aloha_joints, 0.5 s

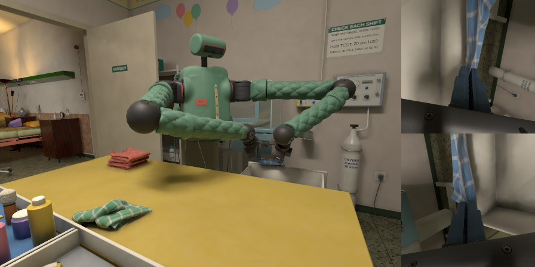R joints 80 15 -108 126 80 -39 56, 350 229 833, -38 54 -75, 65 -42 -63, 2. L joints 91 57 -120 130 100 -98 -63, 424 310 831, -58 32 -75, -48 61 63, 2. Torso joints 652. Base. Camera 1330 -297 1143, -97 20 -16, 21 98 -2
[1.595, 0.990, -2.090, 2.265, 1.750, -1.702, -1.108, 0.02, 1.396, 0.256, -1.888, 2.194, 1.405, -0.680, 0.984, 0.02, 0.652, 0.000, 0.000, 0.000]

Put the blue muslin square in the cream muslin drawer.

[1.548, 0.943, -2.089, 2.209, 1.715, -1.662, -1.114, 0.00, 1.377, 0.279, -1.928, 2.164, 1.389, -0.665, 0.940, 0.00, 0.652, 0.000, 0.000, 0.001]
